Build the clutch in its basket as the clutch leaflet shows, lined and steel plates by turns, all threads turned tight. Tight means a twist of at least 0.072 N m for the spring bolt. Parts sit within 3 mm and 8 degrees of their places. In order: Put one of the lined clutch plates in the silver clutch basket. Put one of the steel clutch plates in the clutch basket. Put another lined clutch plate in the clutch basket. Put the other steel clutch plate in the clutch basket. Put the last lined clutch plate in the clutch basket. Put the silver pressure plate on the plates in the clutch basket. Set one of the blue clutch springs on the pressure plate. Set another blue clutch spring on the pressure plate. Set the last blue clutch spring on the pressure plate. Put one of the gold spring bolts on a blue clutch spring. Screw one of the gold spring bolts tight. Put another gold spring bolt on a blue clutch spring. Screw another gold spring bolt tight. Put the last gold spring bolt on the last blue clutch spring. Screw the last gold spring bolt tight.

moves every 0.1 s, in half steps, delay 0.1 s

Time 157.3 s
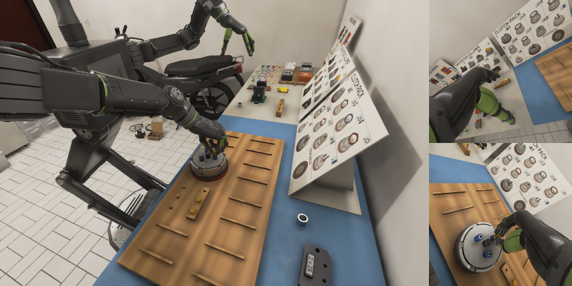C537 R493600375500600500600500508005t514539623i524558625m506560626r490540563l479539556e430518313 L521547465500600500403500523096t515512623i521394624m504394625r487393622l472396602e465539528

R498500501502612499500t504512496i499493498r500500497l500500498
R498498501502616499500t505515494i498492497m499490495l500500498
R500498500500618500500t506517493m499489494r500501497l500501498e561510587
R499498498500618500500t506518493i498493497m499488494l500501498
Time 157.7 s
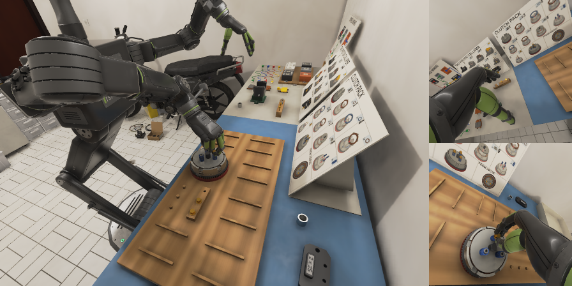C537 R493601375500600501574500432004t512539623i524557625m507559626r490540559l479539553e443519326 L521547465500600500403500523096t515512623i521394624m504394625r487393622l472396602e465539528

R498498497500618500500t507518493r500501498
R497500495501618502500t507512496i498497499m499491496r500501498l500501499
R497500495501618502500t508513496i498496499m499491496
R497500495503618501500t508515494i498495498m499490495r499501499l500501499
